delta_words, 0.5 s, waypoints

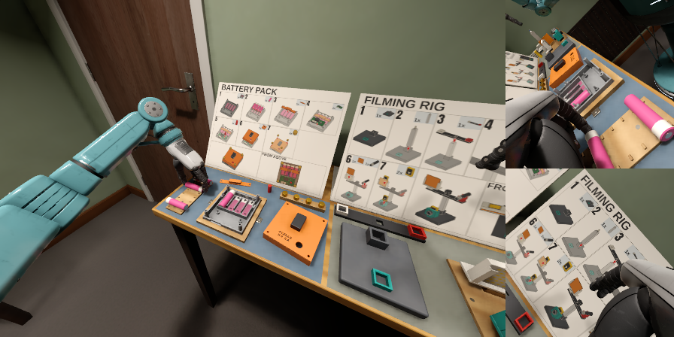R 419 172 199, 0 100 0, 20 0 98, 96, tips 15 -12 123, 21 106 124, 4 106 125. L -175 337 387, 0 100 0, -91 0 42, 43, tips 15 -6 124, 15 -85 125, 6 -44 75. Base. Head 12 36. Camera 363, 0 58 81, 100 0 0

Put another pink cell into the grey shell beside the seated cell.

R right 0 L right 0 close 18t500482499i501518498m500500494 E501500
